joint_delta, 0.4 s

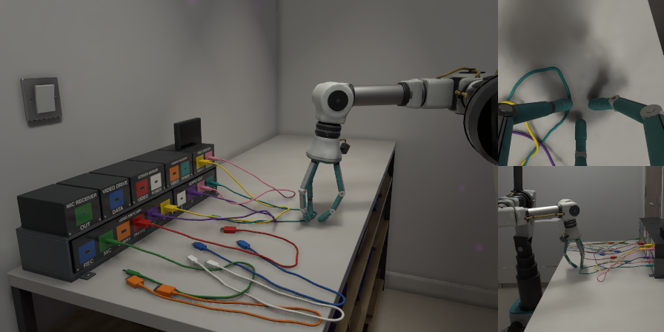R joints 89 93 -82 120 -90 81 83, 411 -381 18, 12 6 -99, -56 83 -1, 24, tips 0 -19 199, 15 9 199, -16 9 199. Torso joints 245. Base. Camera 199 549 393, 37 -89 -25, -93 -38 -1

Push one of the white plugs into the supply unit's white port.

R522492537508527552517501t500499500i502501500m498501500 B500500500
